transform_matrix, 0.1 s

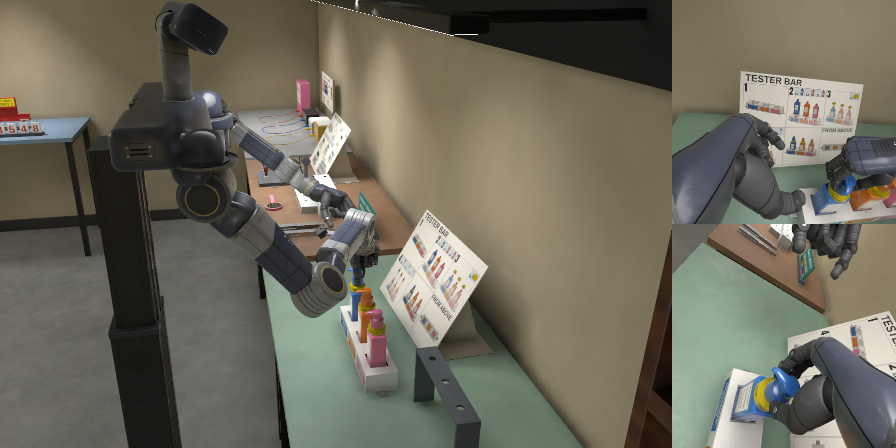R 457 114 1023, 1 0 -100, 32 95 0, 23, tips 14 28 124, 24 66 125, 6 65 125, -10 40 59, -21 39 54. L 443 267 1128, 13 -73 -67, -99 -17 0, 37, tips 15 -11 124, 15 -83 125, 6 -43 74, -10 -41 66, -22 -39 59. Base. Camera 126 -1352 1797, 17 91 -38, 98 -18 -1
right matrix: -0.948 0.317 0.006 0.457 0.317 0.948 -0.001 0.114 -0.006 0.001 -1.000 1.023; gripper: 0.023; thumb: 0.014 0.028 0.124; index: 0.024 0.066 0.125; middle: 0.006 0.065 0.125; ring: -0.010 0.040 0.059; little: -0.021 0.039 0.054
left matrix: 0.114 -0.986 0.126 0.443 -0.659 -0.169 -0.733 0.267 0.744 0.000 -0.668 1.128; gripper: 0.037; thumb: 0.015 -0.011 0.124; index: 0.015 -0.083 0.125; middle: 0.006 -0.043 0.074; ring: -0.010 -0.041 0.066; little: -0.022 -0.039 0.059
base: 0.000 0.000 0.000

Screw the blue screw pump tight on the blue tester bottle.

right matrix: -0.755 0.656 0.004 0.456 0.656 0.755 -0.005 0.114 -0.006 -0.001 -1.000 1.022; gripper: 0.009; thumb: 0.018 0.046 0.119; index: 0.022 0.055 0.122; middle: 0.006 0.055 0.121; ring: -0.010 0.040 0.058; little: -0.021 0.040 0.052
left matrix: 0.114 -0.986 0.126 0.443 -0.659 -0.170 -0.733 0.268 0.744 0.001 -0.669 1.128; thumb: 0.015 -0.010 0.124; index: 0.015 -0.084 0.125; middle: 0.006 -0.043 0.073; ring: -0.010 -0.041 0.065
